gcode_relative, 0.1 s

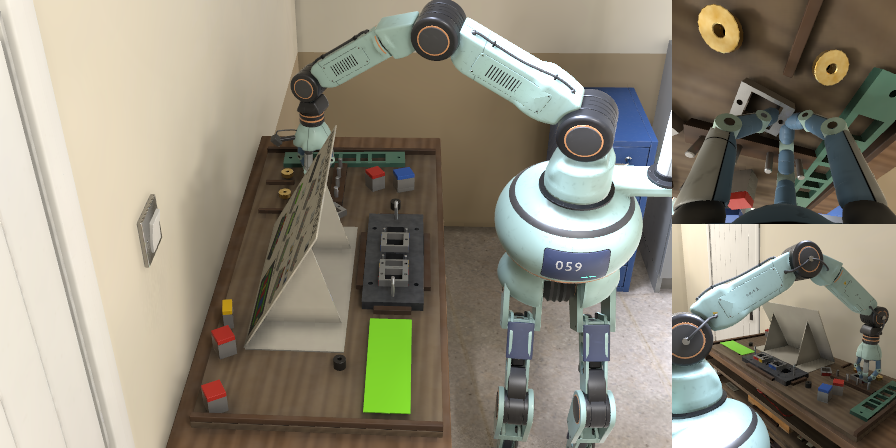R -179 -610 33, 0 -1 -100, -99 17 0, 5, tips 0 -15 145, 5 7 142, -5 7 142. Base. Camera 1689 -372 1165, -82 -8 -56, -8 100 -3

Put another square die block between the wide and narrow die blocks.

G91 G1 X0.1 Y-0.1 Z9.4 A0.0 B0.0 C0.0 S24.2
